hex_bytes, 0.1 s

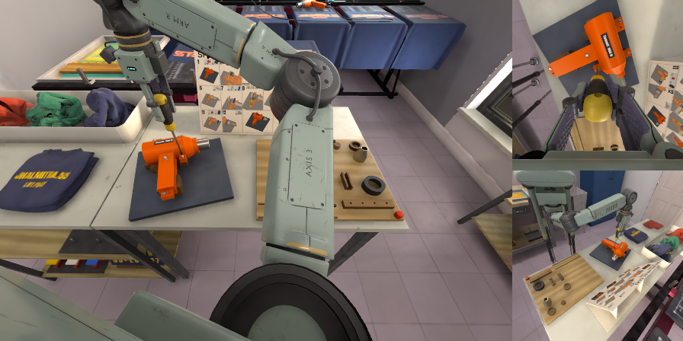R -240 293 448, -2 100 1, 14 0 99, 30. Base. Head 20 50. Camera 535, 0 77 64, 100 0 0

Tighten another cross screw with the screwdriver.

8017F980180E804536D21800800800800800
